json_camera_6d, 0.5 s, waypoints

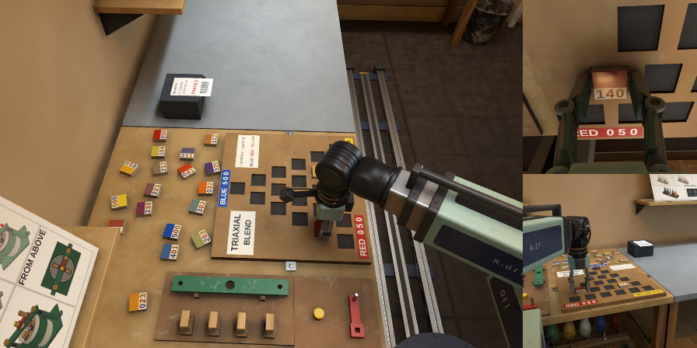R 143 122 926, -1 60 80, 4 -80 60, 42. Base. Camera 842, 0 -60 -80
{"arm": {"position": [0.143, 0.122, 0.926], "rotation": [-0.999, -0.034, 0.018, 0.038, -0.796, 0.605], "gripper": 0.042}, "base": [0.000, 0.000, 0.000]}

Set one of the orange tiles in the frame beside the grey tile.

{"arm": {"position": [0.124, 0.103, 0.901], "rotation": [-0.995, -0.073, 0.070, 0.100, -0.793, 0.601], "gripper": 0.046}, "base": [0.000, 0.000, 0.000]}
